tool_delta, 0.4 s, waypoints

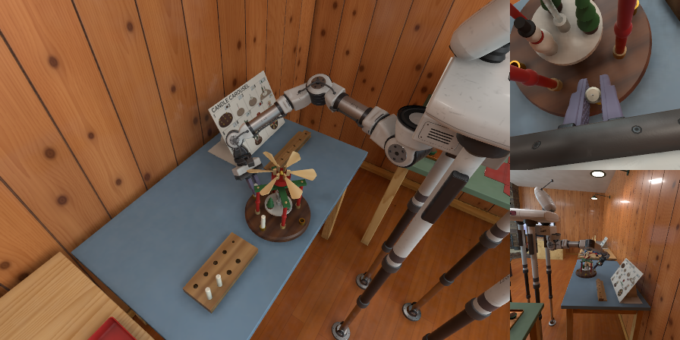R 13 906 764, 39 79 -47, -77 0 -64, 14. Base. Camera 990, 0 72 70, 100 0 0

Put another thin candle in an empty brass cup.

R500500500500500500514
